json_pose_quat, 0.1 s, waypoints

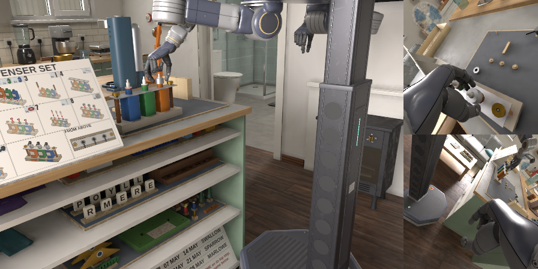R 270 -438 1094, 0 0 -100, -4 100 0, 18, tips 15 24 124, 15 70 126, 7 43 74, -10 40 66, -21 39 59. L 457 333 1044, 0 0 -100, -52 -86 0, 37, tips 14 -21 124, 24 -72 125, 6 -73 125, -10 -40 66, -21 -39 59. Base. Camera -574 1143 1247, 67 -67 -32, -71 -70 -3
{"right": {"position": [0.270, -0.438, 1.094], "rotation": [0.001, 0.020, -1.000, -0.001], "gripper": 0.018, "thumb": [0.015, 0.024, 0.124], "index": [0.015, 0.070, 0.126], "middle": [0.007, 0.043, 0.074], "ring": [-0.010, 0.040, 0.066], "little": [-0.021, 0.039, 0.059]}, "left": {"position": [0.457, 0.333, 1.044], "rotation": [0.001, 0.963, -0.269, -0.002], "gripper": 0.037, "thumb": [0.014, -0.021, 0.124], "index": [0.024, -0.072, 0.125], "middle": [0.006, -0.073, 0.125], "ring": [-0.010, -0.040, 0.066], "little": [-0.021, -0.039, 0.059]}, "base": [0.000, 0.000, 0.000]}

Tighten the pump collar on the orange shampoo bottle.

{"right": {"position": [0.270, -0.439, 1.094], "rotation": [0.001, 0.018, -1.000, -0.001], "gripper": 0.017, "index": [0.015, 0.071, 0.126], "middle": [0.007, 0.043, 0.075], "ring": [-0.010, 0.041, 0.066], "little": [-0.022, 0.039, 0.060]}, "left": {"position": [0.457, 0.332, 1.043], "rotation": [0.000, 0.989, -0.147, -0.003], "thumb": [0.015, -0.022, 0.124], "index": [0.024, -0.070, 0.125], "middle": [0.006, -0.071, 0.125], "little": [-0.022, -0.040, 0.059]}, "base": [-0.001, 0.000, 0.000]}
